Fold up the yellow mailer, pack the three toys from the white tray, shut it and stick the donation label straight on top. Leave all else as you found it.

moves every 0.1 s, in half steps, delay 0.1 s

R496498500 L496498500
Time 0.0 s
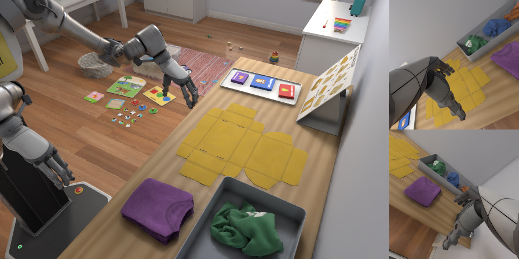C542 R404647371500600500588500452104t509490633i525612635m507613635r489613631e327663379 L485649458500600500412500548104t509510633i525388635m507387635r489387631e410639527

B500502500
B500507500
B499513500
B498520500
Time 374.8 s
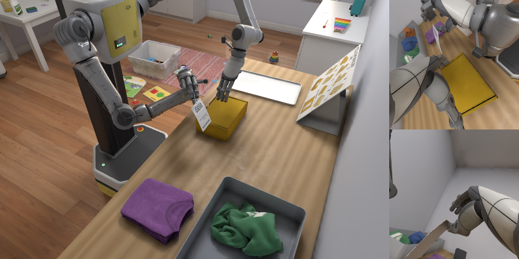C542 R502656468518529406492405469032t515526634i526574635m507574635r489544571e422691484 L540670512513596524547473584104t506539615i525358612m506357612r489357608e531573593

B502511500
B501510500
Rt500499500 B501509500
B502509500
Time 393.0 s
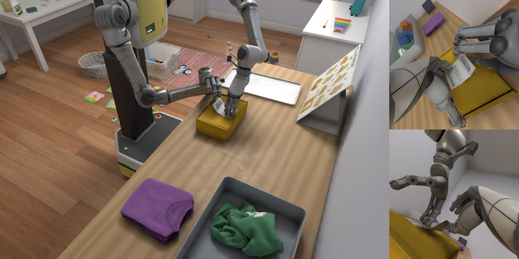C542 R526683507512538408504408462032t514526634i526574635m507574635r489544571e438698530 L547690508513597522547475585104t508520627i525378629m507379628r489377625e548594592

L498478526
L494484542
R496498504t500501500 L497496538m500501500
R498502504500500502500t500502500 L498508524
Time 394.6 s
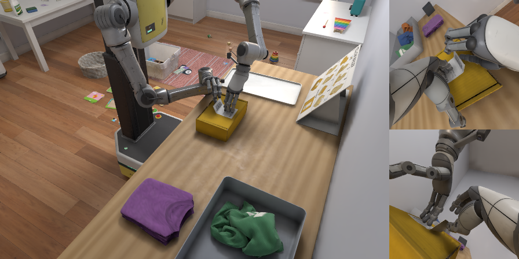C542 R525684507510541409509409460030t515527634i526574635m507574635r489544571e438698531 L547691515512597520547477585104t508520627i525378629m507380629r489377625e552592598

R494504503512500521500 Lm498493501
R494502503510500521500 Lm498492501
R494500501508500519500
R494500499509500515500 Lm498491501
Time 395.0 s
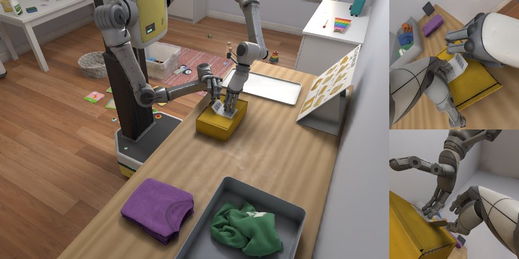C542 R524685508503549413522414453030t515527634i526574635m507574635r489544571e437699534 L547691515512597519547477585104t508520627i525377628m507380629r489377625e552592598

R494500499507500513500 Li500501501
R494500501507500511500 Lm498490501
hold
Lm497489500
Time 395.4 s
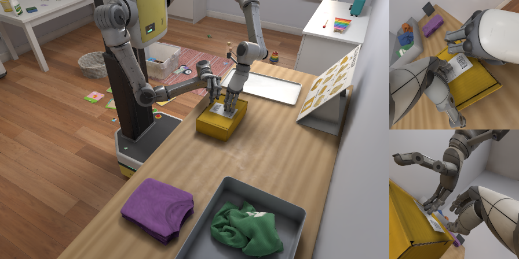C542 R523685509500553415528419449030t515527634i526574635m507574635r489544571e436699535 L547691515512597519547477585104t508520627i525378629m507380630r489377625e552592598

hold
Lm497489499
R496496498 Lm497488499
R485476489
R470458477e488502475 Lm497488499
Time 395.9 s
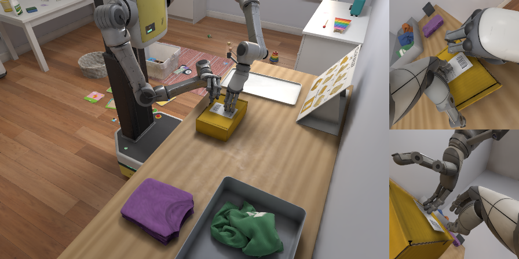C542 R522684509500553415528419449030t515527634i526574635m507574635r489544571e436699535 L547691515512597519547477585104t508520627i525378629m507379630r489377625e552592598

R461452462e481502464 Lm497487499
R458456448e475500460 Lm496487498
R460462432e468498453
R459468420e465496447
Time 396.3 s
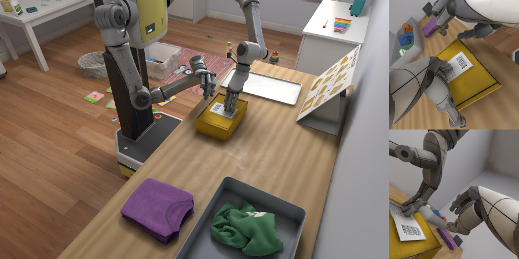C542 R513674498500553415528419449030t515527634i526574635m507574635r489544571e430699526 L547691515512597519547477585104t508520627i525378629m507379630r489377625e552592598

R458472412e459494444 Lm496486498
R456474408e455492442
R456474408e455488442
R458474408e455486444
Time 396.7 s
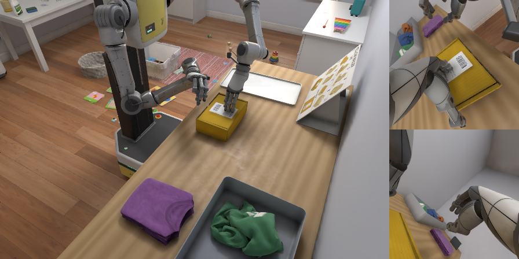C542 R505668480500553415528419449030t515527634i526574635m507574635r489544571e421698514 L547691515512597519547477585104t508520627i525378629m507379630r489377625e552592598

R458474406e455484444 Lm496485497
R456474408e453482446
R456474408e450478447
R459476414e454476452
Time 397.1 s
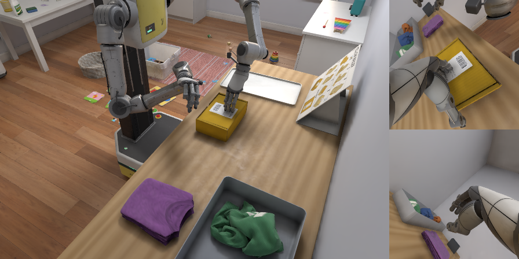C542 R497663463500553415528419449030t515527634i526574635m507574635r489544571e414695505 L547691515512597519547477585104t508520627i525378629m507379630r489377625e552592598

R475484446 Lm496484497
R492494479
hold
R502502500 Lm497483497
